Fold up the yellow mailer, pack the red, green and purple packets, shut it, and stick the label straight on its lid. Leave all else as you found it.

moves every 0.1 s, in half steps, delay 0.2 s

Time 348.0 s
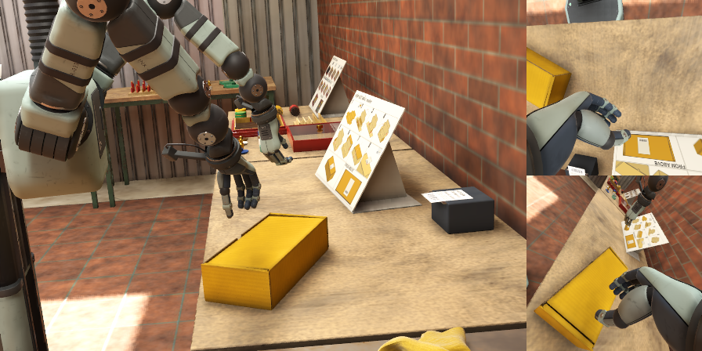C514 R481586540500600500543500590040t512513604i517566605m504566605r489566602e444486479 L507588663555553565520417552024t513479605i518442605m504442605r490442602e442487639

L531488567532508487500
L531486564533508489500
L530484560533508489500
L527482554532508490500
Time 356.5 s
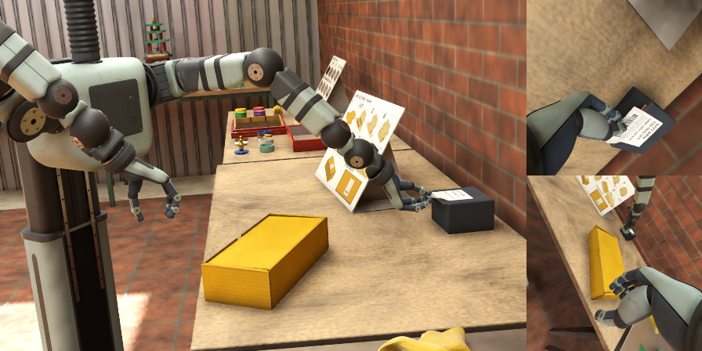C514 R443585539500600500593500537040t513513604i517566605m504566605r489566602e373485519 L587612620599514508514401501000t513466605i518457606m504456605r489459602e497529627

L499492501t501486495i499510496
L497486500
L496484501
L494482500m500504498
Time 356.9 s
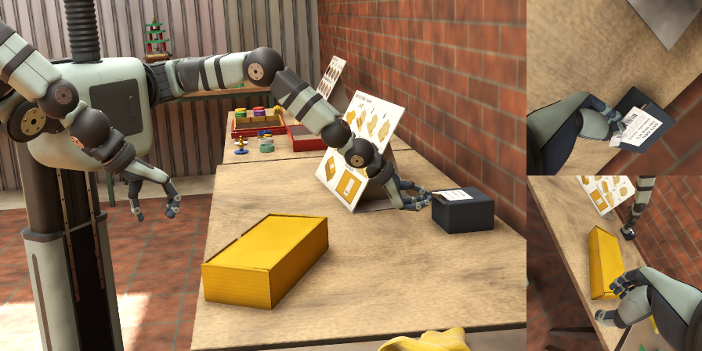C514 R443585539500600500593500537040t513513604i517566605m504566605r489566602e373485519 L587612620599514508514401501000t513465604i518457606m504456605r489461602e497529627

L487470501500500503500
L480454502500500506500
L476448500500500508500
L476452500498498510500
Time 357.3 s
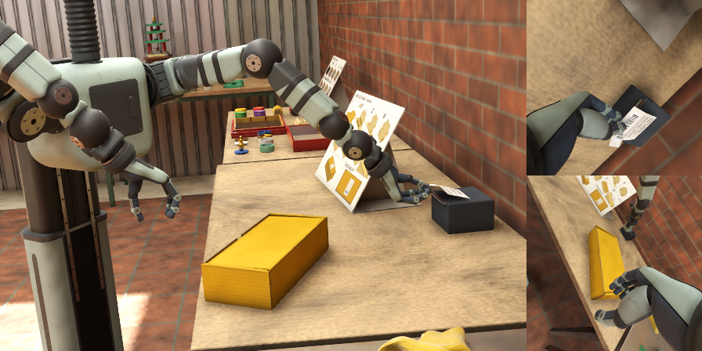C514 R443585539500600500593500537040t513513604i517566605m504566605r489566602e373485519 L586606619598516508516401501000t513465604i518457606m503456605r489461602e496524627

L484472501
hold
L500500500
hold
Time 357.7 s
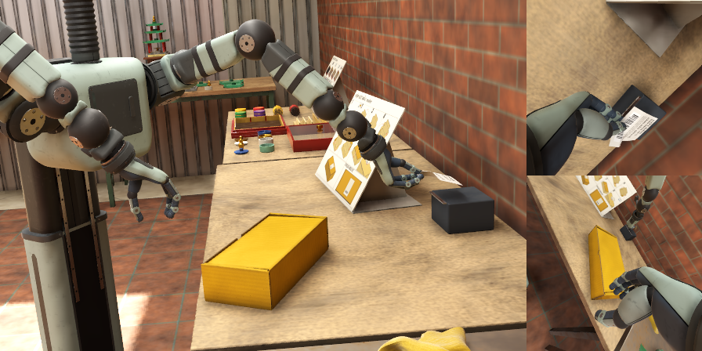C514 R442585539500600500593500537040t513513604i517566605m504566605r489566602e373485519 L582598619597521509520402502000t513465604i518457606m503456605r489461602e493514628

L493498498
L458496481499502501500e490482495
L426494459496502504500
L410490452496502504500
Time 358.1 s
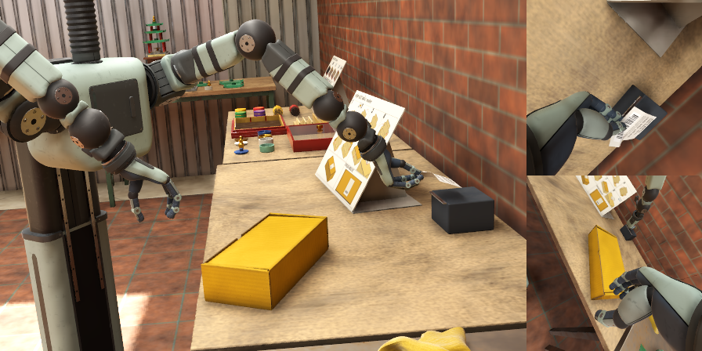C514 R443586539499600500593500537040t513513604i517566605m504566605r489566602e373485519 L582599619597521509521402502000t513465604i518457606m503456605r489461602e493513627

L409492453497504506500
L407492454497506506500
R506500503500498500500 L409492456497506506500
R539504513500486500500 L407492457498506504500e460474477
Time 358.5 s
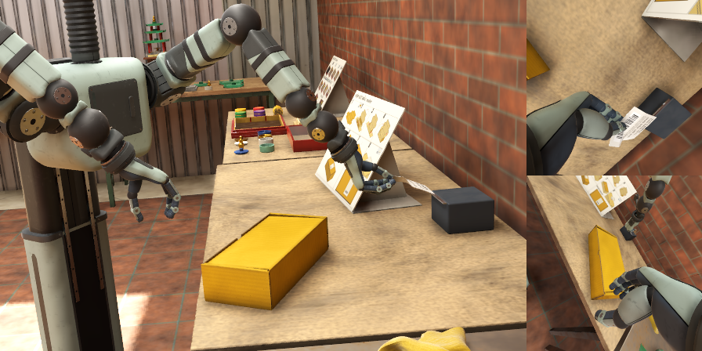C514 R443585539500600500593500537040t513513604i517566605m504566605r489566602e373485519 L564597608597524506524403504000t513465604i518457606m503456605r489461602e486504623

R574510522500474500500 L407494457498506504500
R592514525500470500500 L410496457498508504500
R595512527499468499500 L411496459501508504500e463482483
R591512529499468499500 L409494459503510503500e476488492
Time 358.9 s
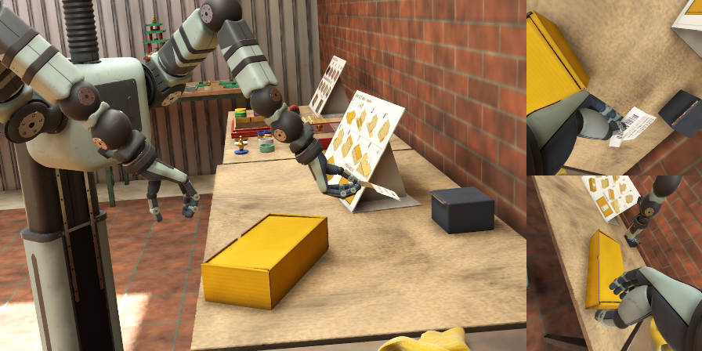C514 R453587542499600500587501549040t513513604i517566605m504566605r489566602e383487519 L541596597596528500528404505000t513465604i518457606m503456605r489461602e476497618

R589512530501468499500 L406494458500512503500e489492497
R591512529501470499500 L406498458501512501500e496500496
R591512526499470499500 L407500457501514501500e496508490
R591512526499468499500 L409502456503518500500e501516486
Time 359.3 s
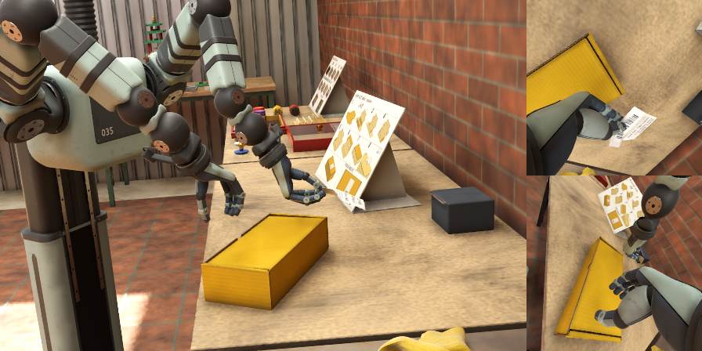C514 R472590547499600500575500566040t513513604i517566605m504566605r489566602e404493522 L523595588595530493530405502000t513465604i518457606m503456605r489461602e470494615

R589512524500470497500 L412504456501520499500e497522479
R591514526501470499500 L412508456501522499500e496528474
R585512523500472500500 L410508454503524497500e499538472
R552506515499482499500 L412510456502528496500e503546470
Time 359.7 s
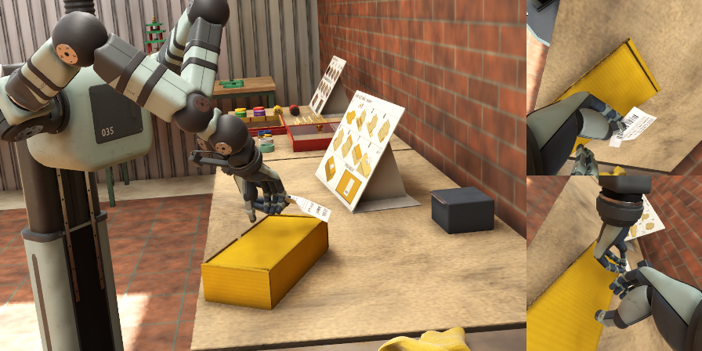C514 R495593554500600500554500584040t513513604i517566605m504566605r489566602e422503528 L501596575593530479530405496000t513465604i518457606m503456605r489461602e469496612

R515500505 L418510460500530494500e503548470
L449504476500520494500e501532480
L481500493
hold
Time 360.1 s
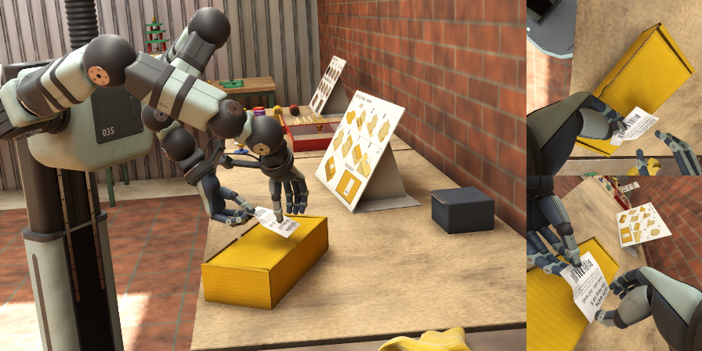C514 R504595556499600500544500590040t513513604i517566605m504566605r489566602e432513533 L485597566588528462526404489000t513466605i518458606m503456605r489461602e469505606

hold
hold
hold
R495508510 L495502507500498508500
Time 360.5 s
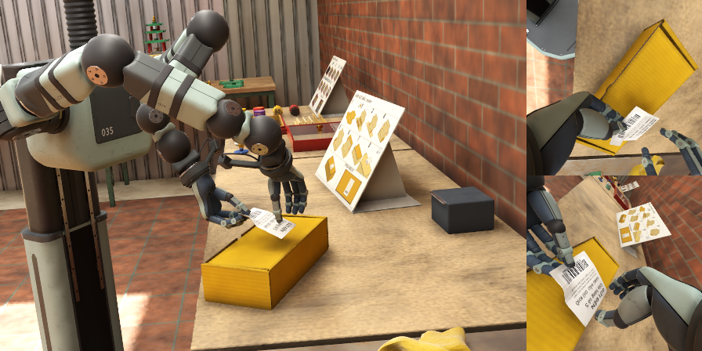C514 R504595556500600500545500589040t513513604i517566605m504566605r489566602e432513533 L482598565587527459525404488000t513466605i518458606m503456605r489461602e469506605

R495518515 L495508512498496515500
R492524515 L499516511
R491524511 L501518504498500504500
R491524505 L499514501
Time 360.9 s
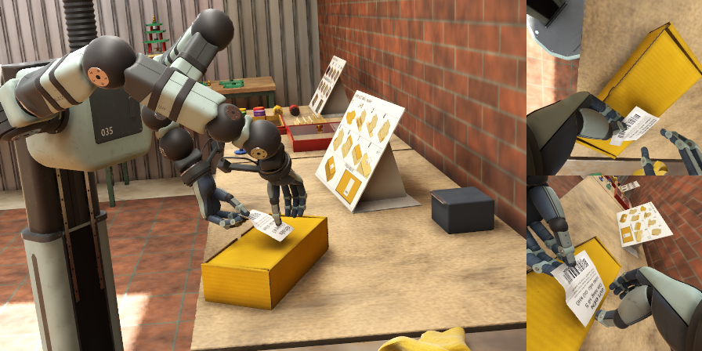C514 R503598558500600500545500589040t513513604i517566605m504566605r489566602e432514534 L482599566586533461531406490000t513466605i518458606m503456605r489461602e471506607

R490524504 L499510501
R493518504 L499506501
R496512504 L497504503
R497506503
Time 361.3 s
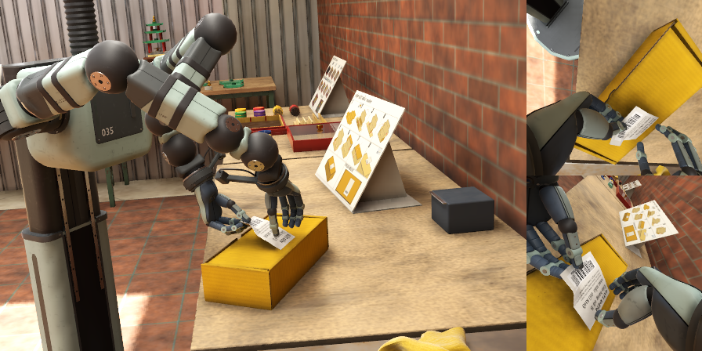C514 R502603559500600500545500589040t513513604i517566605m504566605r489566602e433516533 L482602566586533460532406490000t513466605i518458606m503456605r489461602e472508606

hold
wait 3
R499504501501498499500 L501500501
R499512501 L501500501501500499500t499487495m500505498
R499514501 L503502500
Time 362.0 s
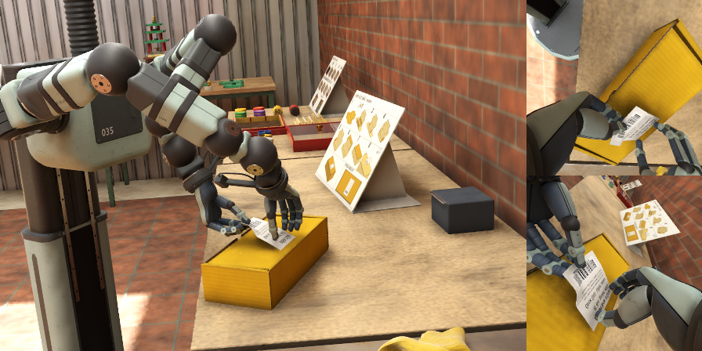C514 R501605559500600500545500589040t513513604i517566605m504566605r489566602e433517533 L482603566586533460532406490000t513466605i518458606m503456605r489461602e472509606

R497510503 L503502500
R497508503
R498506504 L501500501
R500504503
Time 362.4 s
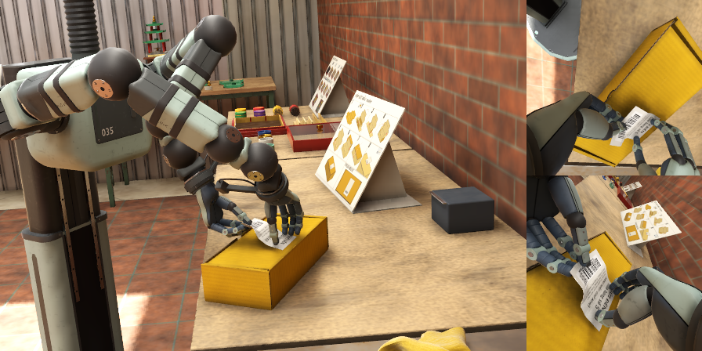C514 R501607559500600501544499590040t513513604i517566605m504566605r489566602e434519533 L483603566586533461532406489000t513466605i518458606m503457605r489461602e472509606

hold
hold
hold
R499502501
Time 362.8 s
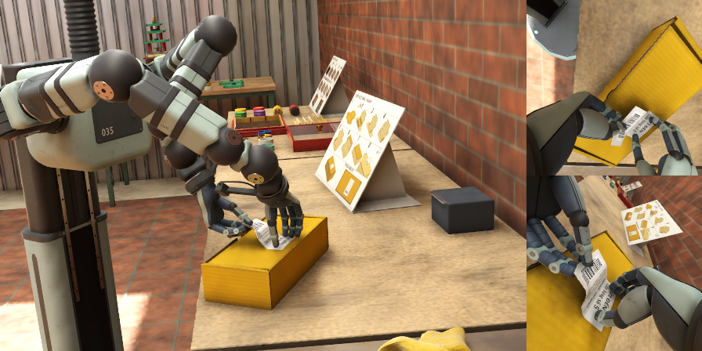C514 R501608559500600501544499590040t513513604i517566605m504566605r489566602e434520533 L483604566586533461532406489000t513466605i518458606m503457605r489461602e472509606

R499504501t500501500m499499500
R499506501
hold
Rt499501500
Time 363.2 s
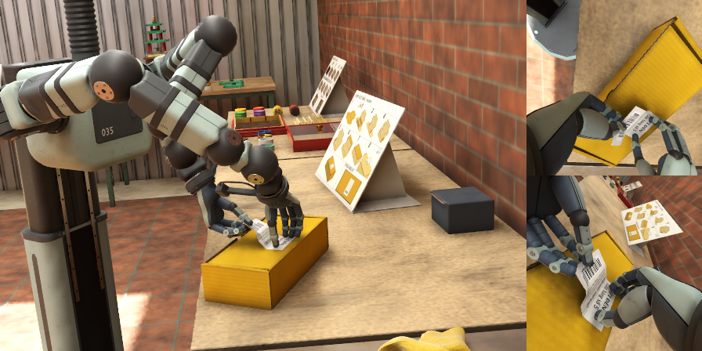C514 R501608559500600501544499590040t513513604i517566605m504566605r489566602e434520533 L483604566586533461532406489000t513466605i518458606m503457605r489461602e473509606

hold
hold
L497500503503500506500t500493497i499505498m501503498
R499508501 L494504503505500514500t501500500i500501500m500501500
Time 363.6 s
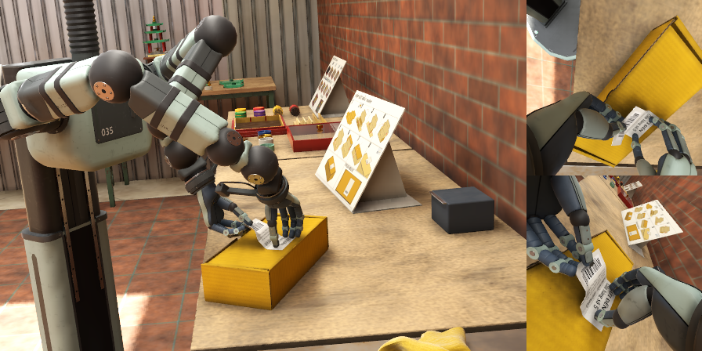C514 R502608559501600501544499590040t513513604i517566605m503565605r489566602e434520533 L483604566586533461532406489000t513466605i518458606m503457605r489461602e473509606

Rm501500500 L494504503508500517500t500501500i500499500m500499500r500499500
L497504503509500519500
Rt498502500 L497506503509500519500i500498500m500499500r500498500
R496508501500500500500 L497506503508500517500t500501500i500498500m500498500r500498500
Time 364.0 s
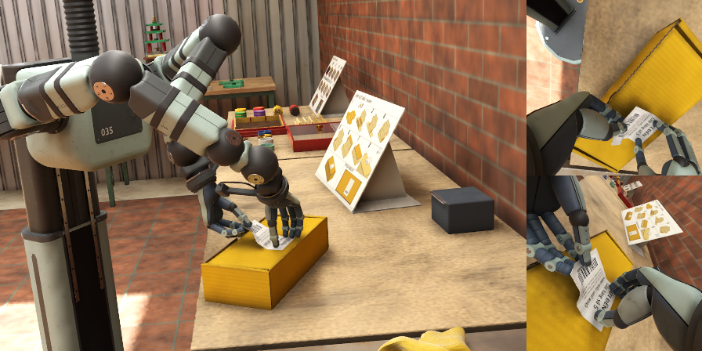C514 R502609559501600500544499590040t513512604i517566605m503565605r489566602e434521533 L482605566583542462539409486000t513468605i518457606m503456605r489461602e476509608

Lt500505500i500494500m500494500r500494500
Rm500501501 Lt500508500i500488500m500491500r500490500
Lt500506500i500487499
Lr500492500
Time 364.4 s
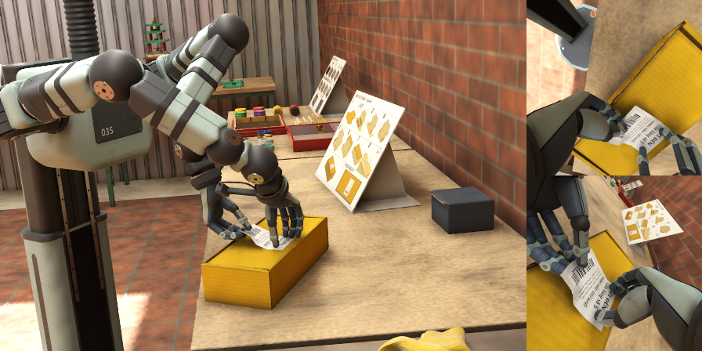C514 R502609559501600500544500590040t513513604i517566605m504565605r489566602e434520533 L482606567577553464549415481003t513469605i518454606m503453605r489458602e479509612

Rt497502500 Li500497500m501497500r500494500
R494506503 Li500503501
R485506508
R478506512
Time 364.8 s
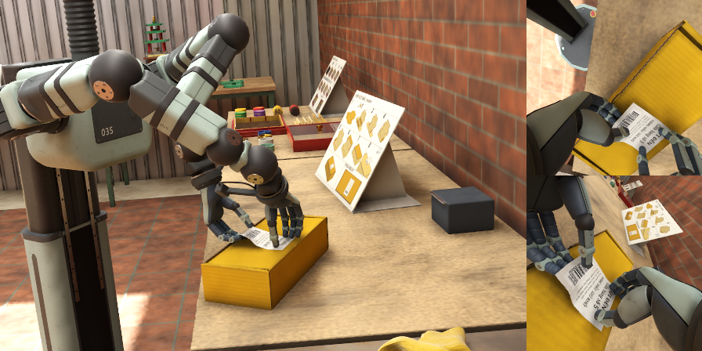C514 R501609559501600500544499590040t513513605i517566605m504565605r489566602e434520533 L482606566577553465549415481017t513475605i518442605m503448605r489448602e479509612

R474506513 L498500504500500500500m500496501
R474506513t503501500
R474504513
R474504513t504500500
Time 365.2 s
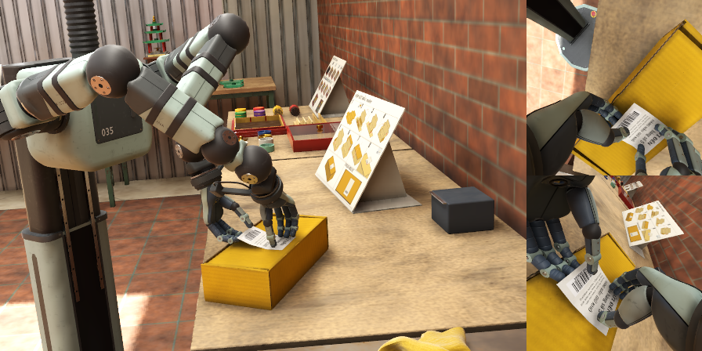C514 R499609560501600500544499590039t509514604i517566605m503565605r489566602e433518533 L482606566577553465550415481016t513475605i518446606m504448604r489446602e479509612

R475506511t505500500 Lm500496502
R480504510t504499500 Lm500495502
R487504506
Rt501499501
